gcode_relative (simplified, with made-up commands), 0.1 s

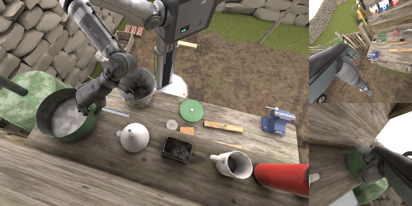R 457 -732 582, 4 -32 -95, -7 -95 31, 0, tips 20 47 147, 25 66 150, 6 62 149, -14 59 143, -31 65 129. L 449 406 741, 0 0 -100, -100 0 0, 114, tips 18 13 147, 25 -124 148, 5 -124 149, -15 -125 145, -33 -123 122. Camera 738 -604 1109, -35 19 -92, 48 87 -1

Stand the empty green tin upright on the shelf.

T1 G91 G1 X0.1 Y-0.3 Z0.3
T1 M100 (thumb) 0.5 -0.9 -0.3
T1 M100 (index) -0.3 1.0 -0.2
T1 M100 (middle) 0.0 1.1 -0.5
T1 M100 (little) -0.2 1.0 0.3
